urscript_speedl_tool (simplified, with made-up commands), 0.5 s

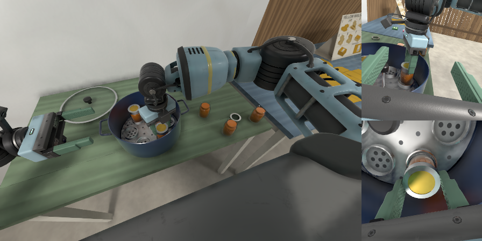R -74 407 289, -1 100 0, 78 1 62, 51. L -248 278 205, 94 1 35, 35 1 -94, 95. Base. Camera 501, 0 78 62, 100 0 0

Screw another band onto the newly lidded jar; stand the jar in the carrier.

right: speedl(in_tool([0.000, 0.000, 0.010, 0.01, 0.01, 0.00]), a=5)
right: rq_move(113)
left: speedl(in_tool([0.000, 0.000, 0.000, 0.00, 0.00, 0.00]), a=5)
left: rq_move(34)
set_base([0.000, 0.000, 0.000])
